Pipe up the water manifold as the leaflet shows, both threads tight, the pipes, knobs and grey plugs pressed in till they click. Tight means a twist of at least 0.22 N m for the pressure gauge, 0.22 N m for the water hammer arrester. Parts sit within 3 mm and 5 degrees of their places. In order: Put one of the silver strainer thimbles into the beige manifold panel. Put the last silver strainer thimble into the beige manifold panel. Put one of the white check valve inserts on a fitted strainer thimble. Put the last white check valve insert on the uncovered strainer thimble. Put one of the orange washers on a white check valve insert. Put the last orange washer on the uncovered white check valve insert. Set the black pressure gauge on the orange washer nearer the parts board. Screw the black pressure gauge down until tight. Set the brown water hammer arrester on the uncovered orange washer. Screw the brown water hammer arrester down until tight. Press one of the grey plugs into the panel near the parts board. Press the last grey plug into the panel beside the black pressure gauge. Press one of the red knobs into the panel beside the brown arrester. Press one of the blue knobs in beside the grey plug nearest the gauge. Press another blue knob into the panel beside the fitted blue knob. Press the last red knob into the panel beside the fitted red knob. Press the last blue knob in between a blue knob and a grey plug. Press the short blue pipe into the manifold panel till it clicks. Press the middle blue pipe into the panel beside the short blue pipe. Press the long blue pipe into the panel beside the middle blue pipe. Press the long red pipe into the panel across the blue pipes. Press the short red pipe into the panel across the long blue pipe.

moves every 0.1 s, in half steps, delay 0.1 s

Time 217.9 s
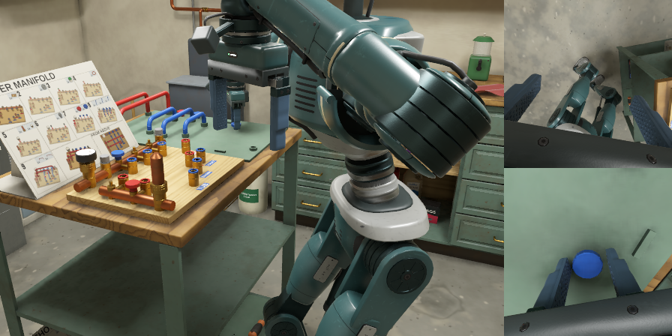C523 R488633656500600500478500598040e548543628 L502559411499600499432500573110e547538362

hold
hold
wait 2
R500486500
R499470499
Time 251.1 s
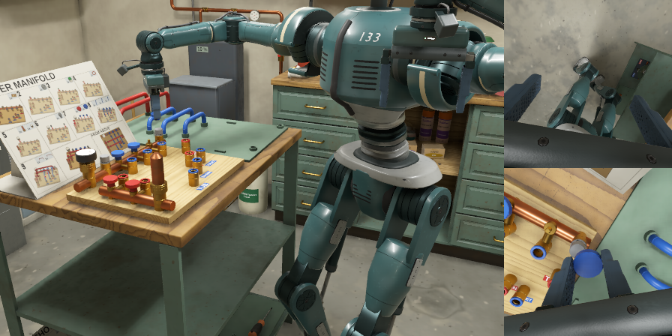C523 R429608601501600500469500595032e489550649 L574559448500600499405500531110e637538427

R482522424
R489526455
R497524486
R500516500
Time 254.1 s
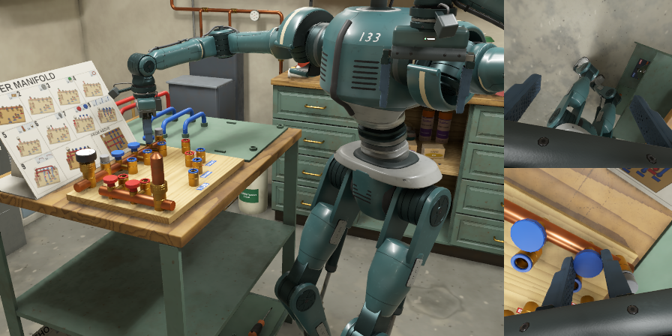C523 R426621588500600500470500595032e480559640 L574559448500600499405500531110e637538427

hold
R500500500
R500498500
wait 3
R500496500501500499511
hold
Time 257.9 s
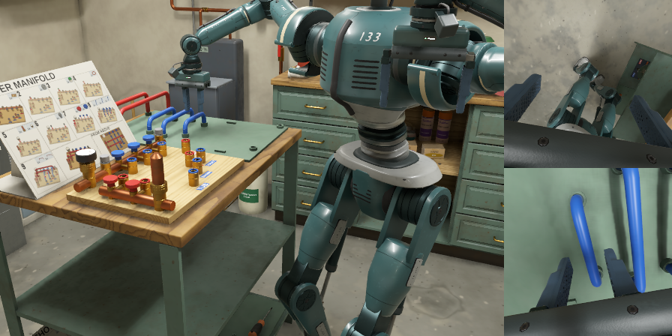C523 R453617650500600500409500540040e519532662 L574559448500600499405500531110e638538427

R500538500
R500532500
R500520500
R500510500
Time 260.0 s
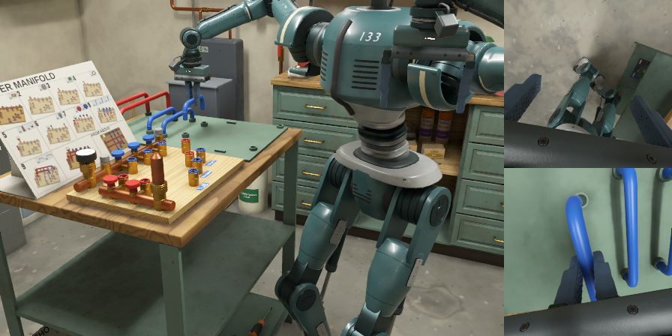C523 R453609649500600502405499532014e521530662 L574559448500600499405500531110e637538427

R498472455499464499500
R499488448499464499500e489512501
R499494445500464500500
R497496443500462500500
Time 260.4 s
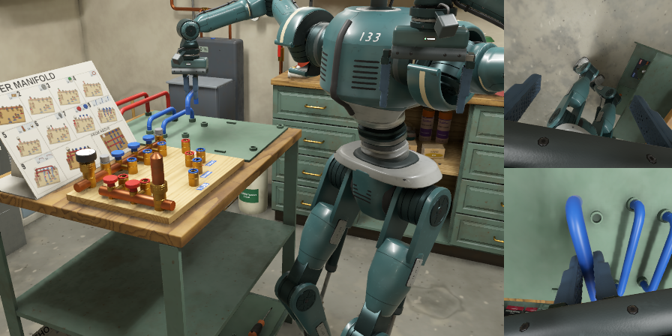C523 R453604639500600501400500506014e521530662 L574559448500600499405500531110e637538427

R499498445500462500500
R499500445500464500500
R500500446499464499500
R499500445499464499500
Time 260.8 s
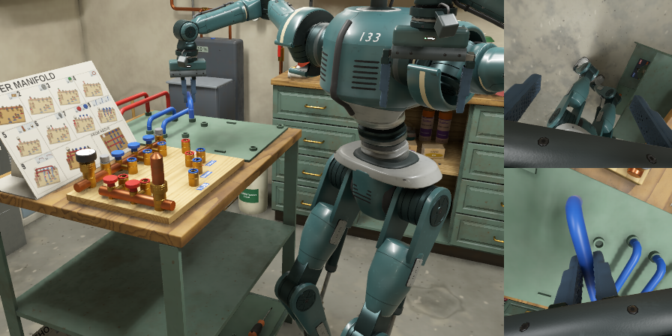C523 R452603626500600501403500477014e517532661 L574559448500600499405500531110e637538427

R498500446499464501500
R499500445499464501500
R499500445500464500500
R499500445500464500500
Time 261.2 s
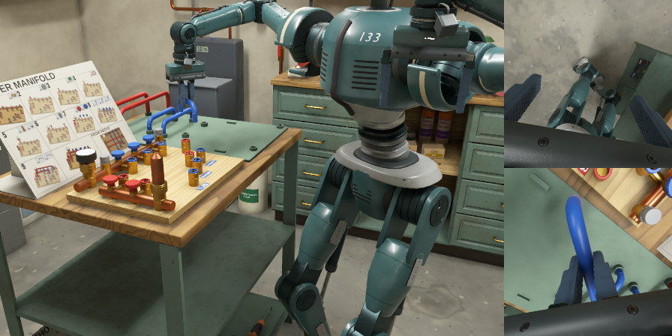C523 R452603614499600500412500452014e511535660 L574559448500600499405500531110e637538427

R499500445500464500500
R500500446500464500500
R499500445500464500500
R499500445499464499500
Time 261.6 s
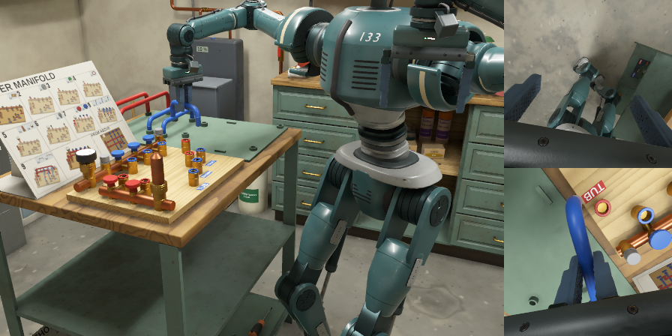C523 R451603602499600501429500429014e503539657 L574559448500600499405500531110e637538427

R499500442499464499500
R499502439500464500500
R498504436500466500500
R498512428499478501500
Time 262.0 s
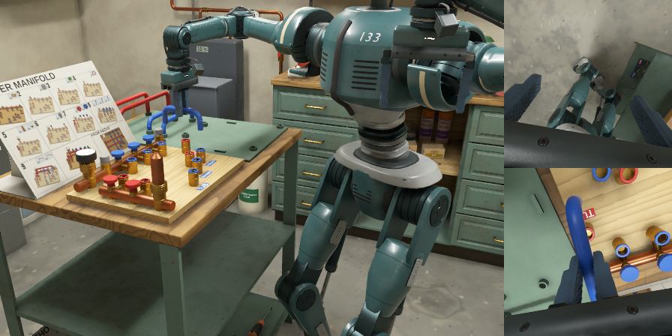C523 R451603589500600501451500413014e493546652 L574559448500600499405500531110e637538427

R498520425499490501500
R499526453500496500500
R499526483
R500516497
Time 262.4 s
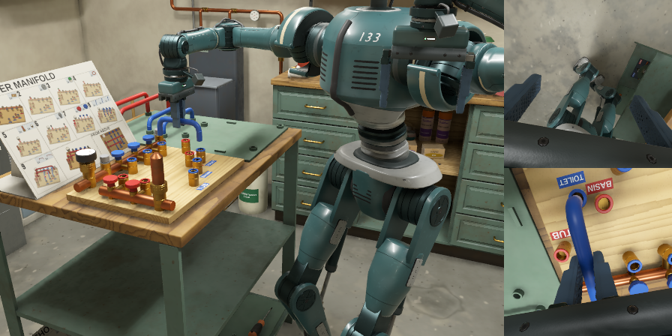C523 R450608577500600501458500409014e483555644 L574559447500600499405500531110e637538427

R500506500
hold
hold
hold
R501504501
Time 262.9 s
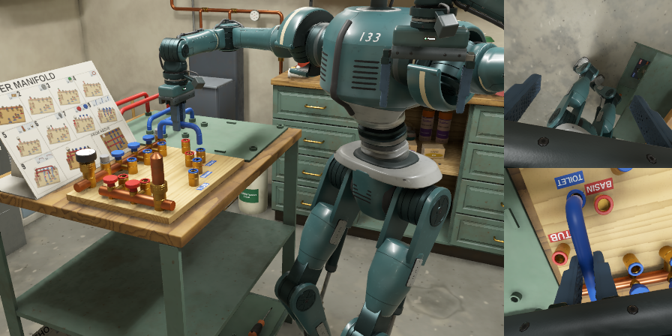C523 R450610577499600500458500409014e483555644 L574559448500600499405500531110e637538427

R503508500
R503510500
R503512500
R503512500
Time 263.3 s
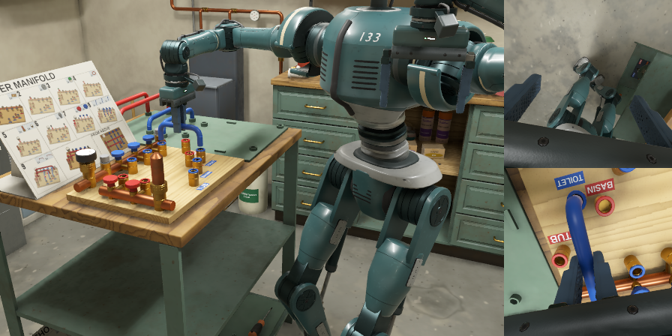C523 R451611577499600500458500409014e483555644 L574559448500600499405500531110e637538427

R500512500
R500510500
R500510500
R500512500
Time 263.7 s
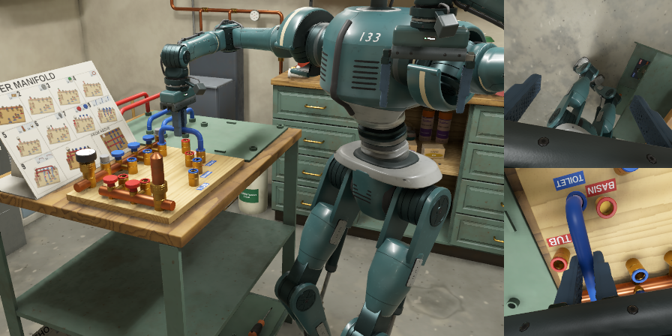C523 R451614577499600500458500409014e483555644 L574559448500600499405500531110e637538427

R500512500501500499500
R500512500
R500512500
R500510500
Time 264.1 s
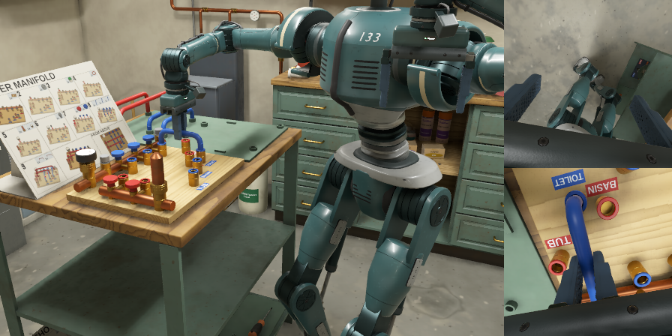C523 R451616577500600501458501409014e483556644 L574559448500600499405500531110e637538427

R500510500
R500512500
R500514500
R500520500
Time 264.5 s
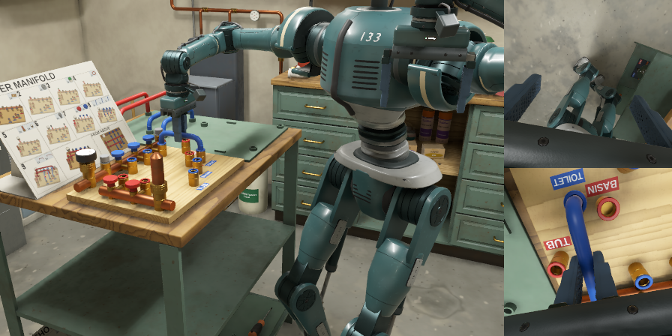C523 R451618577499600501458500409014e483556644 L574559448500600499405500531110e637538427

R500524500
R501528501
R497502500
R499502501
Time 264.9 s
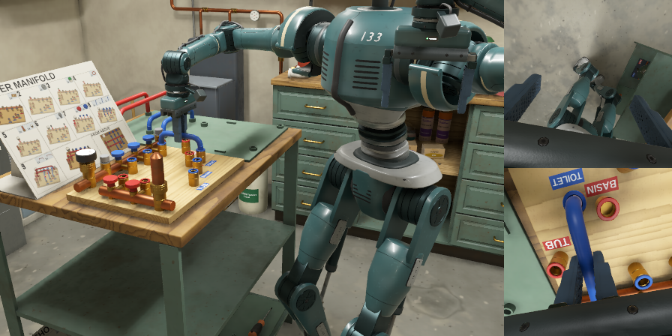C523 R451618577499600501458500409014e483556644 L575559448499600499405500531110e637538427

hold
hold
hold
hold
R500500500
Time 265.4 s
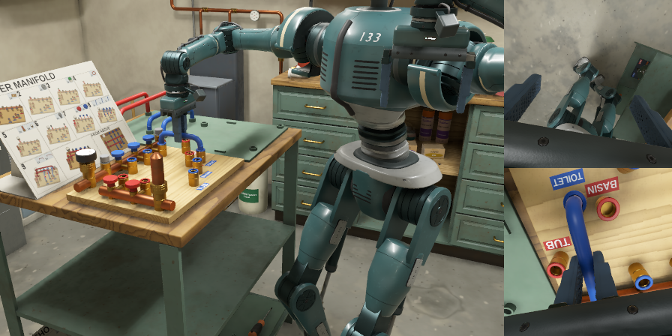C523 R451618577500600501458501409014e483557644 L574559448500600499405500531110e637538427

R500498500
hold
hold
hold
R500498500500500500511
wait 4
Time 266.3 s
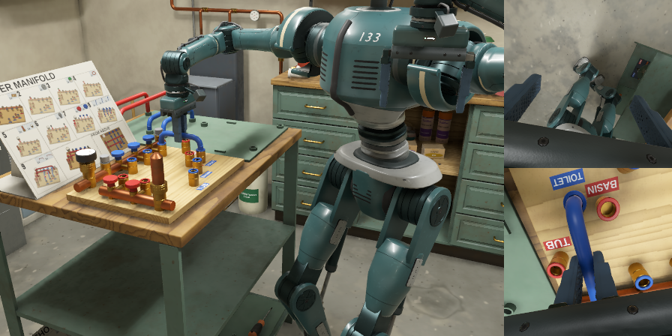C523 R451618577500600501458501409015e483556644 L574559448500600499405500531110e637538427

hold
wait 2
R501494501
R500482500
R496468510500504500500
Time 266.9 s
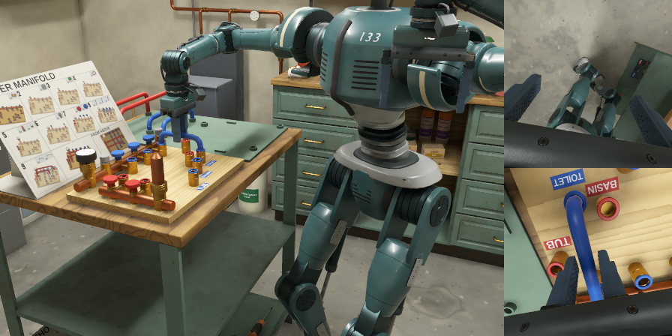C523 R451617577500600501458501409025e483556644 L574559448500600499405500531110e637538427

R490456532500510500500
R483460552500520500500
R479476562500530500500
R477490563500534500515
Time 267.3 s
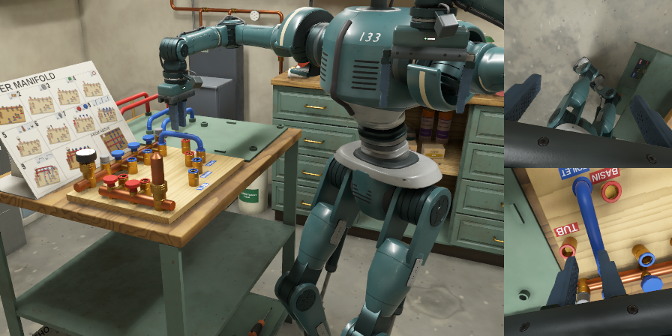C523 R449609583500600501451501413025e487552647 L574559448500600499405500531110e637538427

R477496563500536500500
R477498563500536500500
R479500565500536500500
R479500565500536500500
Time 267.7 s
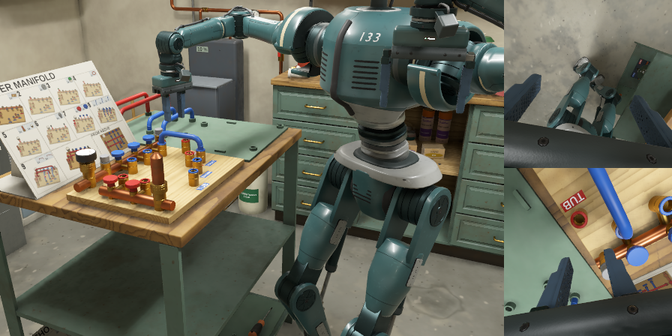C523 R444607597500600501430500429040e494545652 L574559448500600499405500531110e637538427

R477500563500536500500
R477500563500536500500
R479502565500536500500
R479500565501536499500
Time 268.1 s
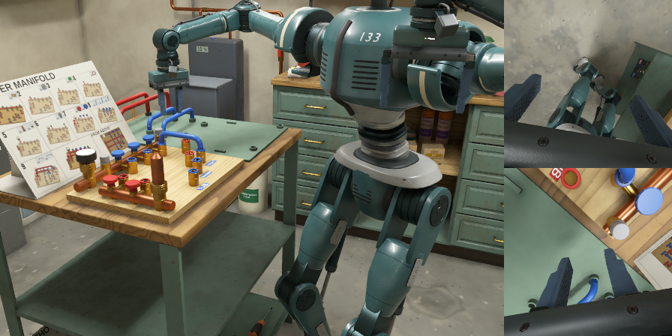C523 R440607611500600500413500451040e499540655 L574559448500600499405500531110e637538427

R476500565500536500500
R477500563500536500500
R480500563500536500500
R479502565500536500500
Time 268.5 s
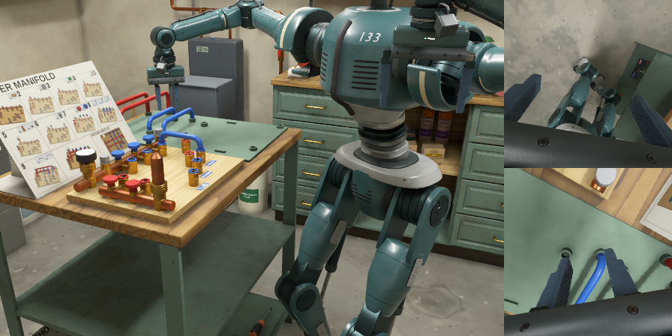C523 R435607626500600500403500476040e501538656 L574559448500600499405500531110e637538427

R476504565500536500500
R477504563501536501500
R477506563501536501500
R479508562500536500500
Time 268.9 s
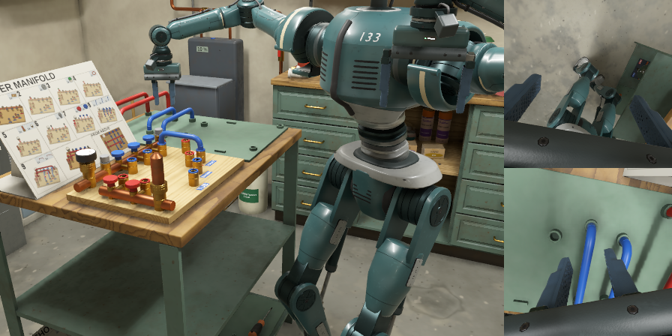C523 R430608640500600500400500504040e502538656 L574559448500600499405500531110e637538427

R479514562500536500500
R477518563500534500500
R477524563500528500500
R483526555503520500500
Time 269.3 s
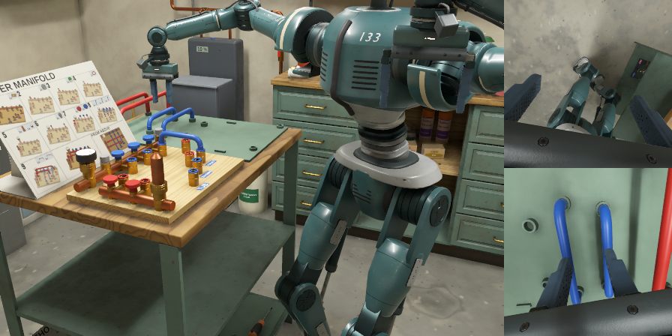C523 R426611654500600499405500531040e499540655 L574559448500600499405500531110e637538427

R486520539503510500500
R491510522
R498504509
hold
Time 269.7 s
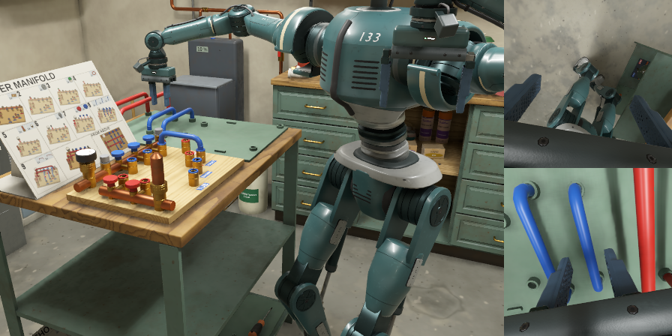C523 R423615663500600500408500540040e495544653 L574559448500600499405500531110e637538427

hold
hold
R500506500
R500512500
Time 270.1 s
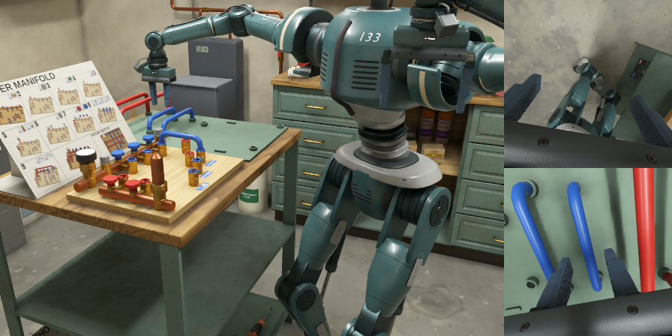C523 R423615663500600501408500539040e495544653 L574559448500600499405500531110e637538427

R501524499
R501534499
R500538497
R500536500
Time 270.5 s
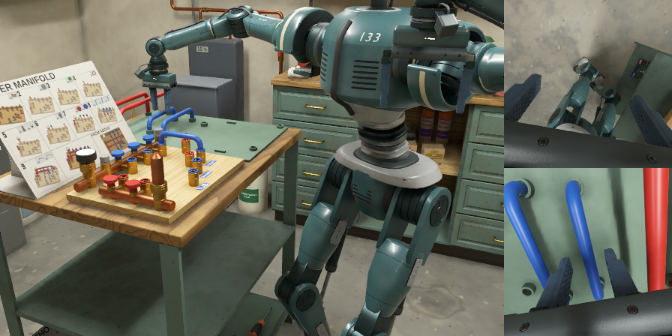C523 R423621663500600501408500539040e494545653 L574559448500600499405500531110e637538427

R500528500
R500516500
R500506500
hold
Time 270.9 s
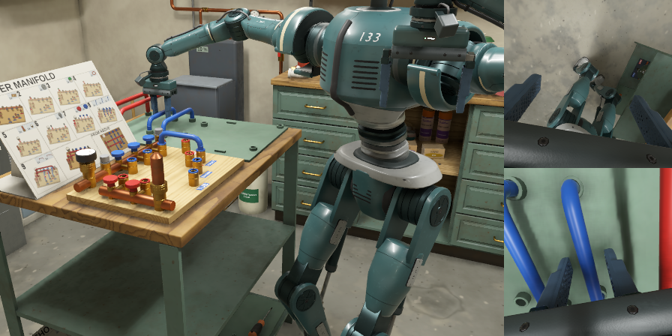C523 R423626663500600501408500539040e493547652 L574559448500600499405500531110e637538427

R500500500
R500500500501502501467
hold
R500500500500500500500
hold
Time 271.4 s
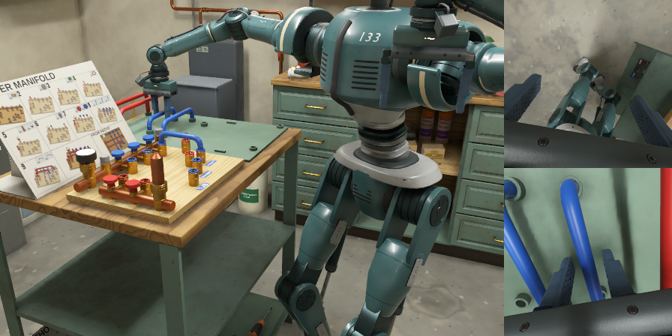C523 R423626663499600501408499540031e493547652 L574559448500600499405500531110e637538427

hold
hold
hold
hold
R500486500
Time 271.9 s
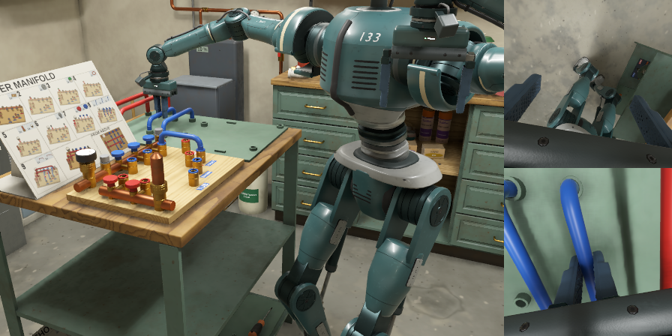C523 R423626663500600501408499540014e493547652 L574559448500600499405500531110e637538427

R501470499
R502444491500496500500
R505424480500490500500
R508414464500478500500e528480514
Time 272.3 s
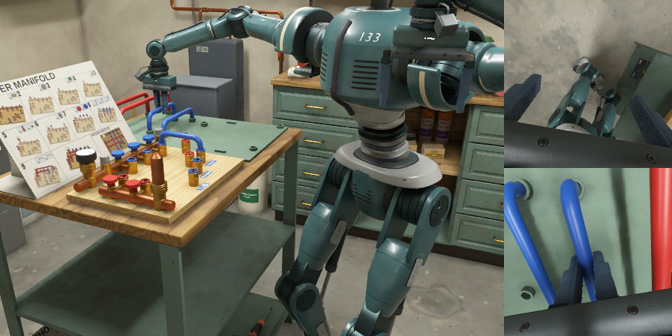C523 R423620662500600501408499539014e495544653 L574559448500600499405500531110e637538427

R512418451500468500500
R514432440500464500500
R518446430499462499500
R519462420499462499500
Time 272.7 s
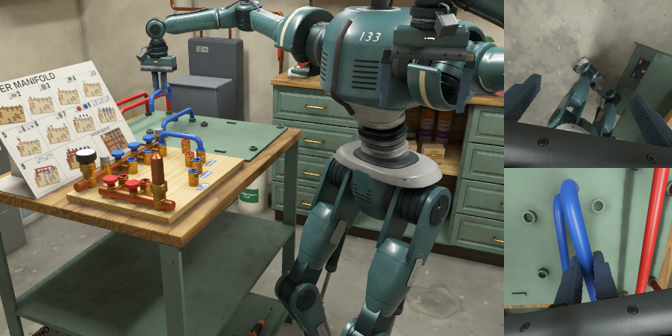C523 R425603652499600501402499519014e500540656 L574559448500600499405500531110e637538427

R520474416499462499500
R522486414499462499500
R523492413499462499500
R523496410499462499500
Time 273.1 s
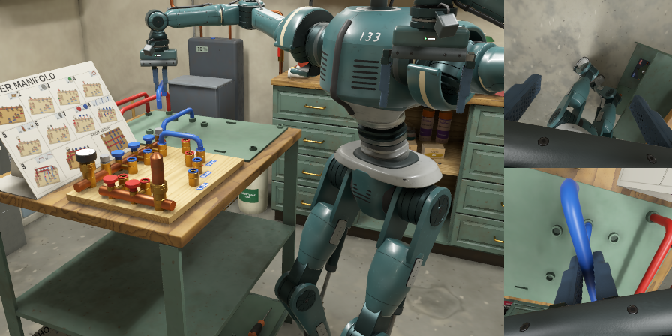C523 R430596634499600501401499490014e501539656 L574559448500600499405500531110e637538427

R521500411500462500500
R521502411499462501500
R521500411497464500500
R523500410499464499500
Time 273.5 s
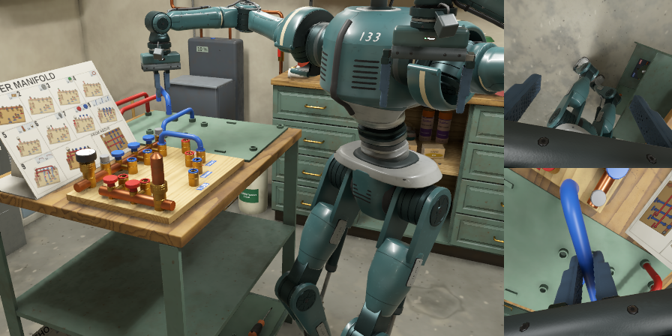C523 R434596614499600500408499462014e497542654 L574559448500600499405500531110e637538427

R521500411500462500500
R521500411500462500500
R520502413499464499500
R521506411499462499500
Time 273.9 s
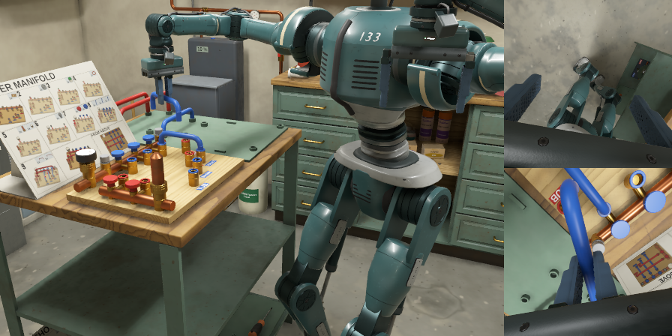C523 R439596595499600500422500437014e489548649 L574559448500600499405500531110e637538427

R521512411500462500500
R522522414500462500500
R520532418500464500500
R521542424499470499500
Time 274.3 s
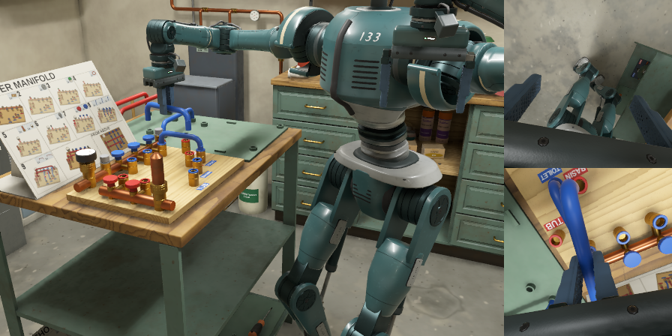C523 R443599575500600500443500418014e479558639 L574559448500600499405500531110e637538427

R517548434499478499500
R512542451
R507526471499496501500
R504512487
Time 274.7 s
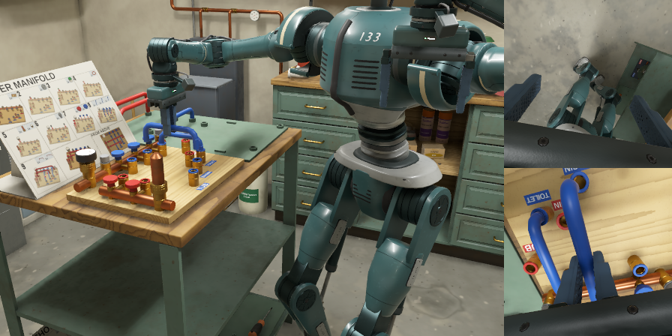C523 R446608561501600500458500409014e473566630 L574559448500600499405500531110e637538427

R501504496500500500500
hold
hold
hold
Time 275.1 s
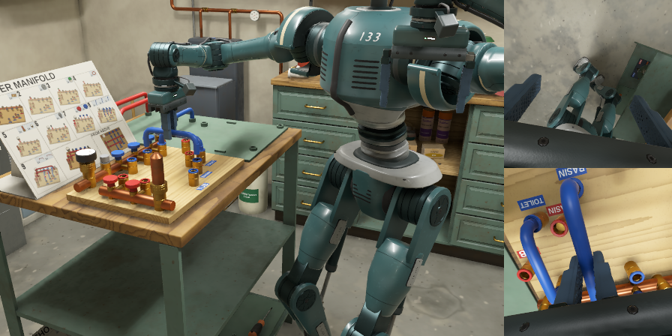C523 R447610559500600500458500409014e473567628 L574559448500600499405500531110e637538427

R501504501
R501508501501500501500
R501510499
R501512499501500501500
R500512500
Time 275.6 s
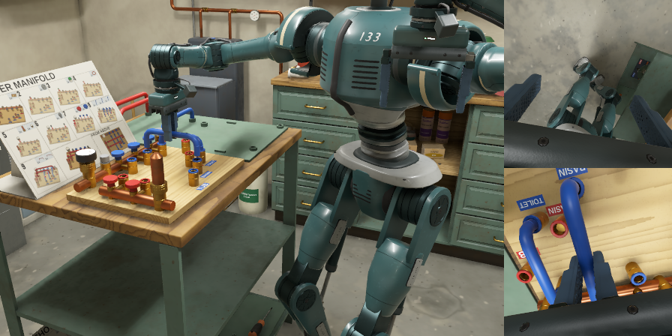C523 R447611559500600500458500409014e473568628 L574559448500600499405500531110e638538427

R500512500
R500510500
R500512500e500496503
R500512500
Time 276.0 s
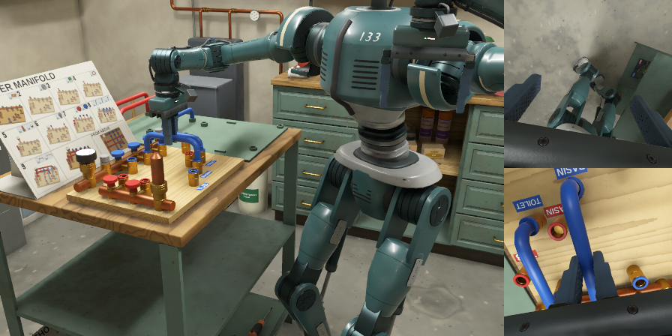C523 R447614559499600501458500409014e473569628 L574559448500600499405500531110e638538427

R500512500
R500510500
R500512500
R500512500
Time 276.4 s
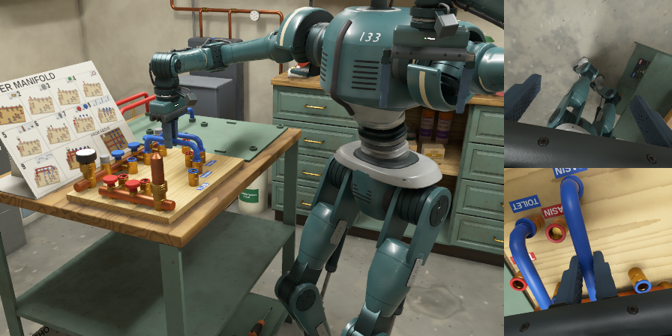C523 R447616559499600501458501409014e473568629 L574559448500600499405500531110e637538427

R500510500
R500510500
R500516500
R500520500
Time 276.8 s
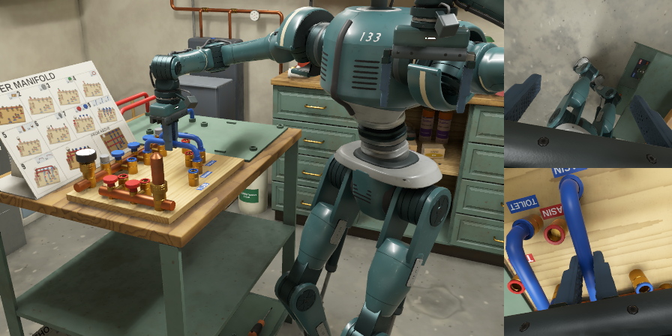C523 R447618559499600501458500409014e473569629 L574559448500600499405500531110e637538427

R500526500
R503528500
R497502500
R500502500
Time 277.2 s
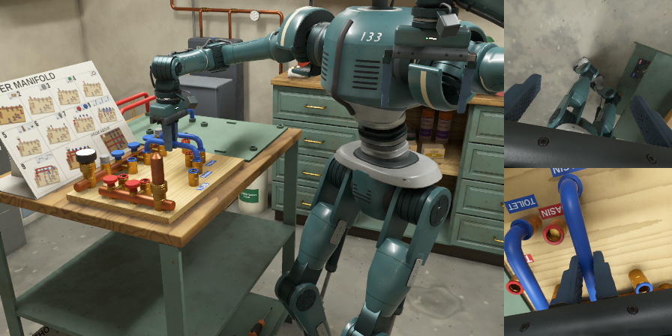C523 R447618559498600500458499409014e474569629 L575559448499600499405500531110e637538427

hold
hold
hold
hold
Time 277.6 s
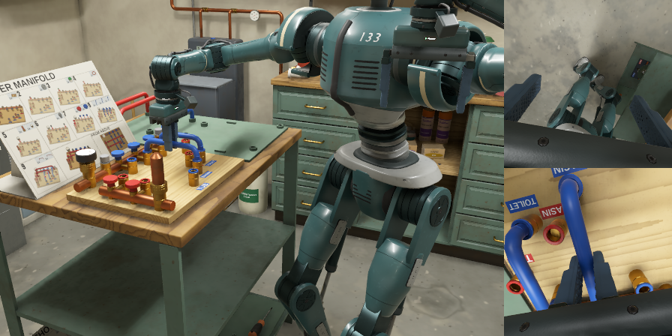C523 R447618559499600501458500409014e473569629 L574559448500600499405500531110e637538427

R501500499
R503498500
hold
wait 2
R501498499500502500511
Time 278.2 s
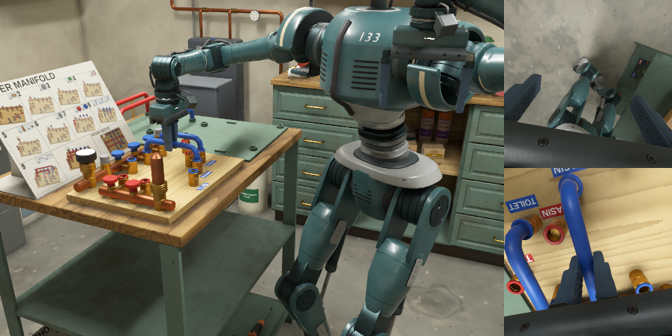C523 R447618559499600501458500409014e473569629 L574559448500600499405500531110e637538427

hold
R500498500
hold
R500492500
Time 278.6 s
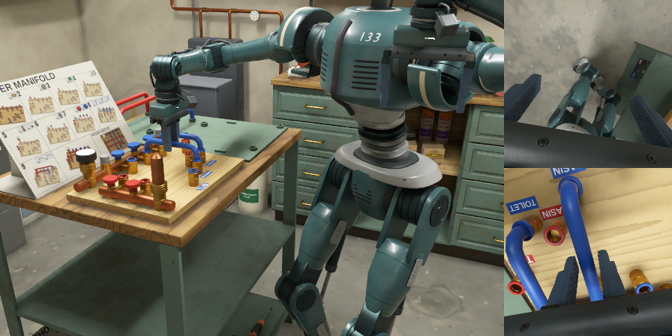C523 R447618559499600501458500409025e473569629 L574559448500600499405500531110e637538427

R500480500
R498468514500502500500
R496458537500508500500
R494460557500518500500
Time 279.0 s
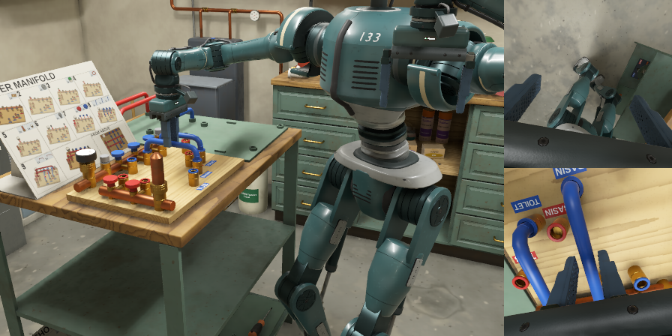C523 R447614560499600501457500410025e474567629 L574559448500600499405500531110e637538427

R493474570500530500500
R493490573500536500515
R492498574501538499500
R493500573501536499500
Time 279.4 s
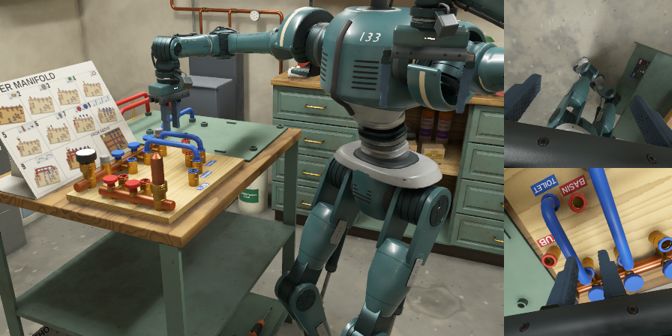C523 R446608574499600501440500420030e480559640 L574559448500600499405500531110e637538427

R492500574500536500500
R493500573500536500500
R492500571499536499500
R491500573499536499500
